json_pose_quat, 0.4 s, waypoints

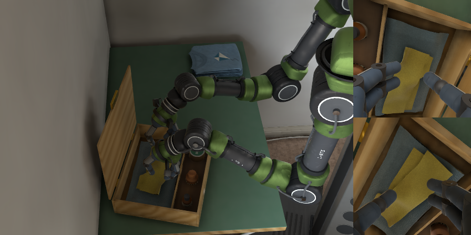R 570 92 111, 13 11 -99, -69 -70 -17, 41, tips 0 -30 146, 12 28 147, -12 28 147. L 524 241 139, 22 2 -97, 95 24 22, 30, tips 0 24 146, 12 -23 147, -12 -23 147. Base. Camera 228 1028 1349, 19 -64 -75, -96 -27 -1
{"right": {"position": [0.570, 0.092, 0.111], "rotation": [0.076, -0.921, 0.380, -0.040], "gripper": 0.041, "thumb": [0.000, -0.030, 0.146], "index": [0.012, 0.028, 0.147], "middle": [-0.012, 0.028, 0.147]}, "left": {"position": [0.524, 0.241, 0.139], "rotation": [0.081, 0.613, 0.782, 0.078], "gripper": 0.030, "thumb": [0.000, 0.024, 0.146], "index": [0.012, -0.023, 0.147], "middle": [-0.012, -0.023, 0.147]}, "base": [0.000, 0.000, 0.000]}

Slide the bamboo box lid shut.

{"right": {"position": [0.577, 0.100, 0.191], "rotation": [0.022, -0.974, 0.178, -0.137], "gripper": 0.042, "thumb": [0.000, -0.029, 0.146], "index": [0.012, 0.029, 0.147]}, "left": {"position": [0.524, 0.281, 0.147], "rotation": [0.094, 0.570, 0.816, 0.022]}}
